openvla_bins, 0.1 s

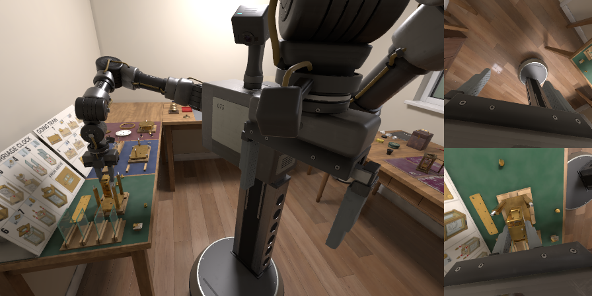R -459 123 826, -5 89 46, 98 -6 21, 30. L 77 66 251, -5 89 46, -67 -37 64, 110. Base. Camera 647, 5 -89 -46

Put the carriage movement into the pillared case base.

128 133 130 128 128 128 0 128 128 128 128 128 128 255 128 128 128
